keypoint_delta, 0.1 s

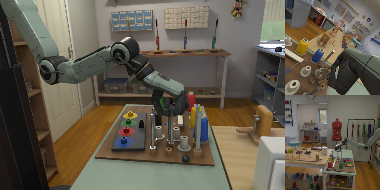R 87 284 617, 8 100 -2, 97 -8 -21, 0, tips 22 43 128, 25 66 131, 8 53 78, -13 50 69. Camera 1282, -1 31 95, 100 4 0

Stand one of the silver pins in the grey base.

R500462500496499501504499499t502513494i503488493m500501499r499501499
